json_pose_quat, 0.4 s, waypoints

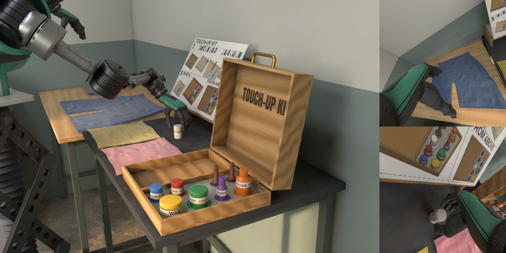R 557 -279 52, 1 0 -100, 44 -90 0, 49, tips 15 15 124, 21 78 125, 4 79 126, -13 79 122, -28 81 109. L 479 287 383, 0 0 -100, -100 1 0, 96, tips 15 12 123, 21 -106 124, 4 -106 125, -13 -107 122, -28 -104 102. Base. Camera -451 -1261 509, 70 64 -31, 66 -75 -3
{"right": {"position": [0.557, -0.279, 0.052], "rotation": [0.001, -0.974, -0.226, -0.005], "gripper": 0.049, "thumb": [0.015, 0.015, 0.124], "index": [0.021, 0.078, 0.125], "middle": [0.004, 0.079, 0.126], "ring": [-0.013, 0.079, 0.122], "little": [-0.028, 0.081, 0.109]}, "left": {"position": [0.479, 0.287, 0.383], "rotation": [0.000, 0.704, -0.711, 0.000], "gripper": 0.096, "thumb": [0.015, 0.012, 0.123], "index": [0.021, -0.106, 0.124], "middle": [0.004, -0.106, 0.125], "ring": [-0.013, -0.107, 0.122], "little": [-0.028, -0.104, 0.102]}, "base": [0.000, 0.000, 0.000]}

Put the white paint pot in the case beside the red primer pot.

{"right": {"position": [0.557, -0.279, 0.048], "index": [0.021, 0.079, 0.125], "middle": [0.004, 0.079, 0.125], "ring": [-0.012, 0.079, 0.122]}}
